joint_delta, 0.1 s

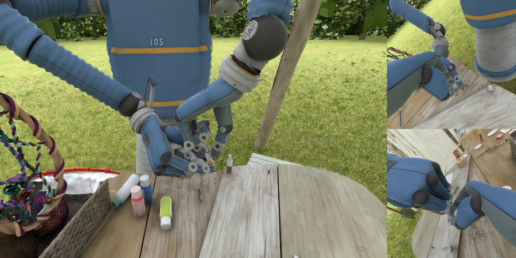R joints 88 14 46 108 -16 47 29, 585 176 124, 4 92 -40, 95 -16 -28, 1, tips 20 56 197, 29 94 199, 11 72 101, -19 69 90. L joints 124 9 11 95 23 -42 -129, 589 174 167, 4 9 -100, 35 93 10, 1, tips 31 -55 197, 29 -93 201, 11 -72 101, -18 -69 90. Torso joints 321. Camera 1086 128 491, -89 2 -46, 3 100 -2

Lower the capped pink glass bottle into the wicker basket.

R501502500497497492501499t510534487i504474490m500500500r500500500 L495490500486483476493499t495474491i505529488m500500500r500501501
